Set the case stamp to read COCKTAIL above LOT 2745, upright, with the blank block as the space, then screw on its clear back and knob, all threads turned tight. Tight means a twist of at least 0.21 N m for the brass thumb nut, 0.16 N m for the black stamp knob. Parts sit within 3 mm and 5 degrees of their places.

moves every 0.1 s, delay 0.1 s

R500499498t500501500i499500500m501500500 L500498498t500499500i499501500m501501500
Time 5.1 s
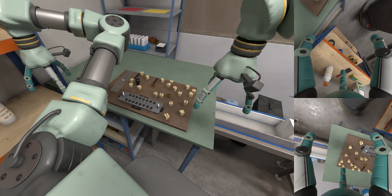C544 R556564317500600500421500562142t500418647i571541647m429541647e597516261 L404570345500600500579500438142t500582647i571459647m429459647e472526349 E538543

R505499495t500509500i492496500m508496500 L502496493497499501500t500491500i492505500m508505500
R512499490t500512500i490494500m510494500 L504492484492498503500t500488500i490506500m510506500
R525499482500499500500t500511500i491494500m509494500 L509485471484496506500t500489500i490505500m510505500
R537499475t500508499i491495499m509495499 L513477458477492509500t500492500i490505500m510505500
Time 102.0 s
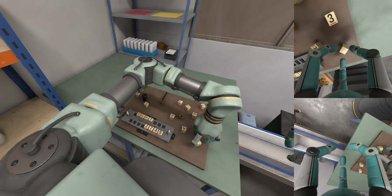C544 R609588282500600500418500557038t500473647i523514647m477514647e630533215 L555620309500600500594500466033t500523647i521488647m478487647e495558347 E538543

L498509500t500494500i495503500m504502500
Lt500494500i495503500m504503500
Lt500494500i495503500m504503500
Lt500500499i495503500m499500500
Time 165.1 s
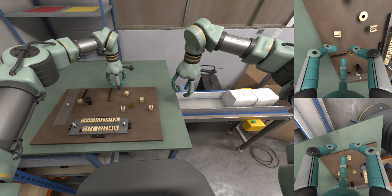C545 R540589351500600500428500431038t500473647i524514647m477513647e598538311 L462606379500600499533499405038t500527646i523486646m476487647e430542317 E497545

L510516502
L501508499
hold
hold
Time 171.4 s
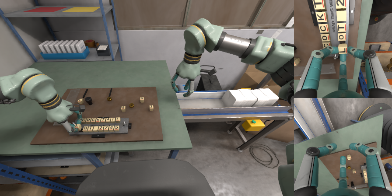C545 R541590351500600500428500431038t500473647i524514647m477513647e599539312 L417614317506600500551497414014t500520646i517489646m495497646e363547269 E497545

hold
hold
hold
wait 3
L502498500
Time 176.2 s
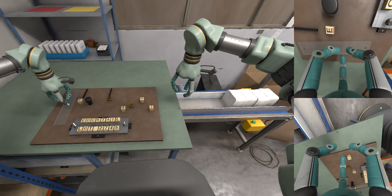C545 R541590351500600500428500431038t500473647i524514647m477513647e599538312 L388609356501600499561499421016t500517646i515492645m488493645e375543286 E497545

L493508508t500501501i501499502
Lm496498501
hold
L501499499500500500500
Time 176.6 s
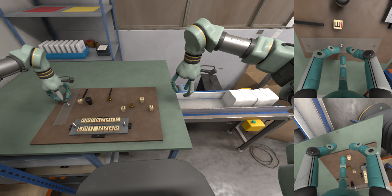C545 R541589351500600500428500431038t500473647i524514647m477513647e599538312 L386612359500600500561500421021t500518647i516491647m484491646e376545288 E497545

L501499499
hold
hold
hold
hold
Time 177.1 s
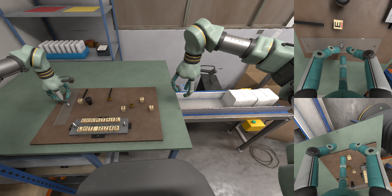C545 R541589351500600500428500431038t500473647i524514647m477513647e599538312 L386612359500600500561500421021t500518647i516491647m484491646e376545288 E497545

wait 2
L500500500
L499502501
L498503502500501500500
L498504502
L499509501
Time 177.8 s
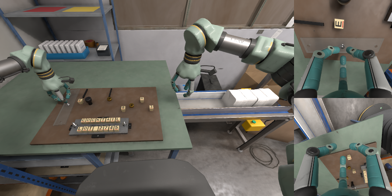C545 R541589351500600500428500431038t500473647i524514647m477513647e599538312 L385614360500600500561500421021t500518647i516491647m484491646e377546289 E497545

L500515499t500496500i496502500m504502500
L501517499t500495500i495503500
L501516498t500495500i495503500m504502500
L501510499t500495500i495503500m504502500
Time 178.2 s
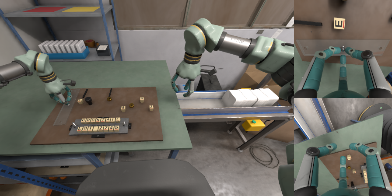C545 R541589351500600500428500431038t500473647i524514647m477513647e599538312 L385619360500600500561500421012t500514647i512493647m487493647e378549290 E497545

Lt500495500i495503500m504502500
Lt500495500i495503499m504502500
Lt500500499i494503499m505503500
Lt500495497i493504496m505503497
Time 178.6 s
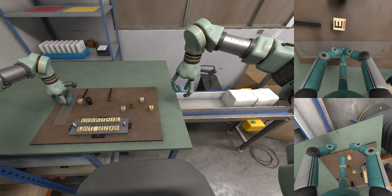C545 R541589351500600500428500431038t500473647i524514647m477513647e599538312 L385620360500600500561500421005t500511647i508495648m491495648e377550290 E497545

Lt500486492i483510488m516509489
L501499498t500478487i474515478m525514479
Lt500477485i472517475m529516476
Lt500480488i474515479m526515480
Lt500485492i479513484m521512485
Lt500485492
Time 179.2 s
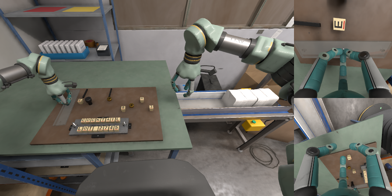C545 R541589351500600500428500431038t500473647i524514647m477513647e599538312 L385620360500600500561500421003t500508646i507495647m490494647e377550290 E497545

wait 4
L500499498
hold
hold
L501490498
L503478497500499500500
L511461492500493500500
L522450485500485500500
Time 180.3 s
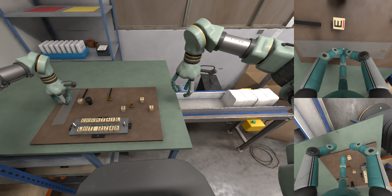C545 R541589351500600500428500431038t500473647i524514647m477513647e599538312 L385617359500600500561500421000t500506645i505497646m492495646e377546289 E497545

L538451475500472500500t500487492i482511485m518511486
L552461467500462500500t500484490i479513482m521512483
L561477461500455500500t500499502i500501502m502501502e494501493
L565489458500452500500i499501501e497515499
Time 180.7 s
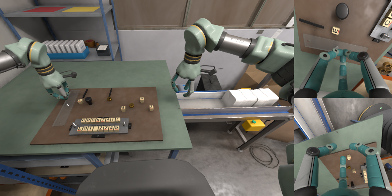C545 R541589351500600500428500431038t500473647i524514647m477513647e599538312 L401601350500600501588500452000t500506646i505496646m493496646e373540284 E497545

L565496457499450500500t500498501m503502501
L566498458500449499500t500491495i487508492m512507492
L563499459500451499500t500490494i486509491m513508491
L545499470500465499500t500495497i493505496m506504496
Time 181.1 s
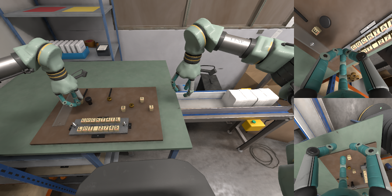C545 R541589351500600500428500431038t500473647i524514647m477513647e599538312 L423600335499600501600500509000t500506647i505496648m493496647e374546285 E497545

Lt500495498
L507498495t500496498m506503497
Li494504497
hold
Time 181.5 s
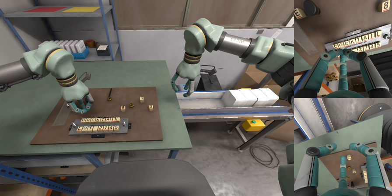C545 R540589351500600500428500431038t500473647i524514647m477513647e599538312 L429600332500600500597500525000t500507647i506496648m493496648e375547287 E497545

L500499499500500500500i494504496
Lt500498498i496502497m504502497
Lt500505499i503498498m498498498
Lt500511499i509495499m492495499
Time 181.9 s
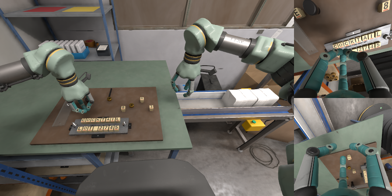C545 R540589351500600500428500431038t500473647i524514647m477513647e599538312 L429600332500600500597500525002t500510646i507495646m492495646e375547287 E497545

Lt500511500i510494500m492495500
hold
Li504498500
hold
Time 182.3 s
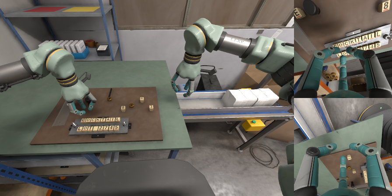C545 R541589351500600500428500431038t500473647i524514647m477513647e599538312 L429600332500600500597500525021t500518646i516491647m484491647e375547287 E497545

Lt500499500i500501500
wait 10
L491498505500507500500
L479498512500516500500
L462498522500529500500
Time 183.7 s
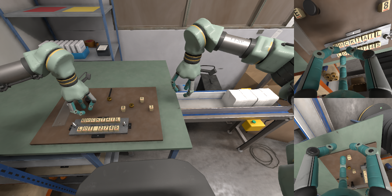C545 R540589351500600500428500431038t500473647i524514647m477513647e599538312 L426600333500600500598500517020t500518646i516491647m484491647e374546286 E497545

L450499530500539500500
L439499536500546500500e499481496
L435500539500550500500e504474500
L434507540501551500500e508481506
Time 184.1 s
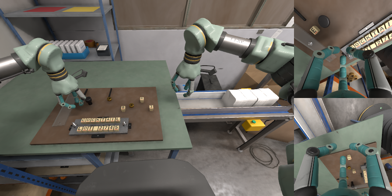C545 R541589351500600500428500431038t500473647i524514647m477513647e599538312 L408600345501600499595499468020t500518646i516491647m484491647e373540284 E497545

L437515538501549501500e512494513
L447523531501542501500e513507517
L460526523501532501500e513512518
L477523514501520501500
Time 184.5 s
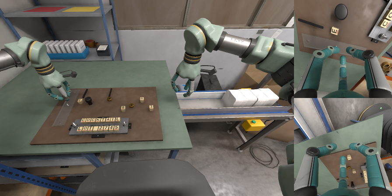C545 R541589351500600500428500431038t500473647i524514647m477513647e599538312 L388607357501600499567499426020t500518646i516491647m484491647e376540287 E497545

L490517506
L498509500
L501503498
hold
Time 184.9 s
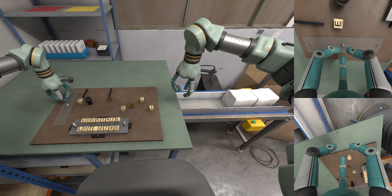C545 R541589351500600500428500431038t500473647i524514647m477513647e599538312 L385612359500600500560500420020t500518646i516491647m484491647e377542289 E497545

hold
hold
hold
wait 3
L500502498500501500500
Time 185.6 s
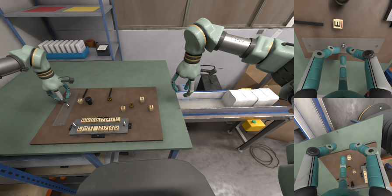C545 R541589351500600500428500431038t500473647i524514647m477513647e599538312 L385612359500600500560500420020t500518646i516491647m484491647e377542289 E497545

L499506498
L499512498
L500516498t500496500i496502500m504503500
L501517498i495503500m505503500
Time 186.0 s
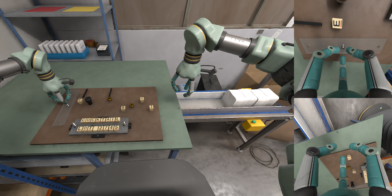C545 R541589351500600500428500431038t500473647i524514647m477513647e599538312 L385616359500600500560500420019t500517646i515491647m485491647e377544289 E497545

L501516498t500496500m505503500
Lt500496500i495503499m505503499
L501504498t500496501i495503500m505503500
Lt500496500m505503500
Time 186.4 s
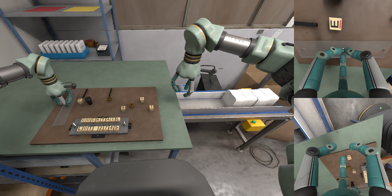C545 R541589351500600500428500431038t500473647i524514647m477513647e599538312 L385620358500600500560500420006t500512647i509495647m491495647e377547289 E497545

Lt500495500i501500500m500500499
Lt500495497i493504496m507504496
Lt500487492i482510487m518510487
Lt500480487i473516479m527516479
L501499499t500478485i471517476m529517476
Lt500479486
hold
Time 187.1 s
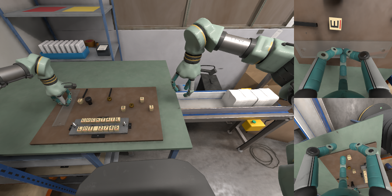C545 R541589351500600500428500431038t500473647i524514647m477513647e599538312 L385620359499600500560501420004t500508646i509495647m491495647e377547289 E497545

hold
L501488499
L502476498500499499500
L510457493500493499500
L522445486500485499500
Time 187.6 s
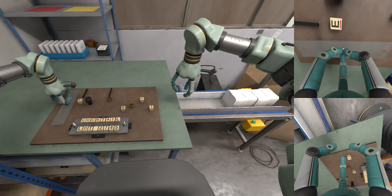C545 R541589351500600500428500431038t500473647i524514647m477513647e599538312 L385616358500600500560500420003t500508645i509495647m491495647e376543288 E497545

L539445476500472500500
L552456467499462500500
L562474461499454500500e495499494
L566487459499449500500e496517499
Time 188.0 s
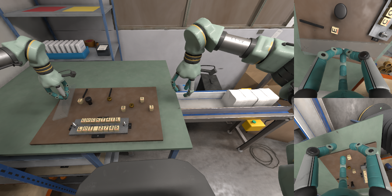C545 R541589351500600500428500431038t500473647i524514647m477513647e599538312 L398600350500600500583500445003t500508645i509495647m491495647e374536283 E497545

L567495458500448500500e500526506
L567498459500448500500e505523511
L565498460500449499500e511517516
L564498461500450499500e517513521
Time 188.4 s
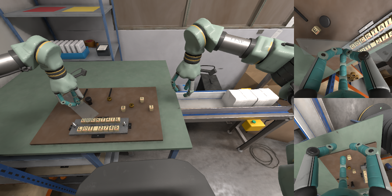C545 R541590351500600500428500431038t500473647i524514647m477513647e599538312 L424598335500600500600500510003t500508645i509495647m491495647e374544285 E497545

L555498465500457499500
L544498472499466499500
L527501482499478499500
L513505491
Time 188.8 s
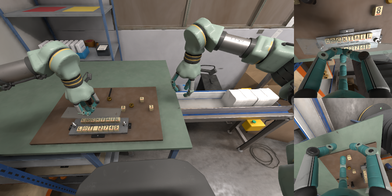C545 R540589351500600500428500431038t500473647i524514647m477513647e598538312 L439598326500600500587500549003t500508645i509495647m491495647e379547291 E497545

L504509496
L501510498
L500508499
hold
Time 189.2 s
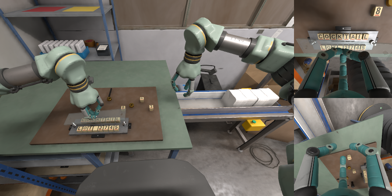C545 R541589351500600500428500431038t500473647i524514647m477513647e599538312 L441601324500600500584500554003t500508645i509495647m491495647e379549292 E497545

hold
hold
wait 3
L502500499499500503500
L503502499497500507500
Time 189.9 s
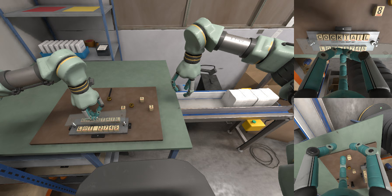C545 R541589351500600500428500431038t500473647i524514647m477513647e599538312 L441602324500600500584500554003t500508645i509495647m491495647e379549292 E497545

L504504499496499509500
L504504499496499509500
L503507499
L501509498499500503500
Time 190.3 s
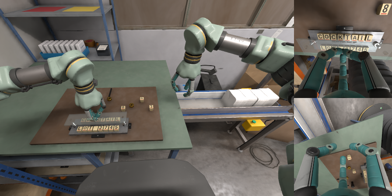C545 R540589351500600500428500431038t500473647i524514647m477513647e598538312 L442604324490599495583511554003t500508645i509495647m491495647e384548297 E497545

L500508498
hold
hold
hold
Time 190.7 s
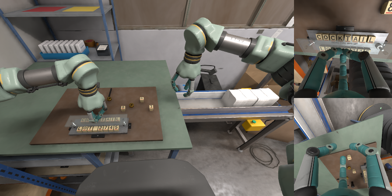C545 R541589351500600500428500431038t500473647i524514647m477513647e599538312 L442607324489599495583512554003t500508645i509495647m491495647e385549297 E497545

hold
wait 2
L500500499
L499501499
L499502499499500500500
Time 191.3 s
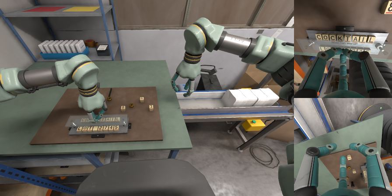C545 R541589351500600500428500431038t500473647i524514647m477513647e599538312 L442607324489599495583512554003t500508645i509495647m491495647e385549297 E497545

L500501499
L500502499
L501504499
L500506499
